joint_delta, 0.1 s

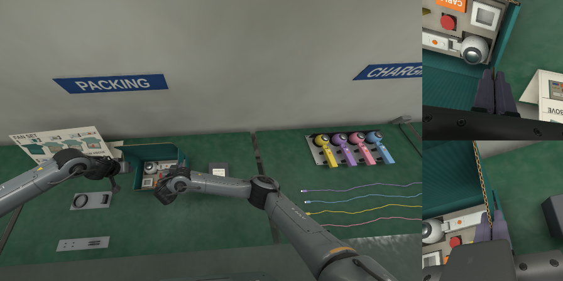R joints 41 -5 -81 85 -45 -93 129, 425 146 201, 67 -5 -74, -9 -100 -1, 6. L joints 80 73 -107 111 -55 -20 128, 424 397 198, 23 1 -97, -10 100 -1, 6. Torso joints 666. Base. Camera 222 -4 898, 44 -3 -90, -6 -100 0

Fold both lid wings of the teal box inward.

R546491382491550494573498 L460545485545607436458498 B500500500
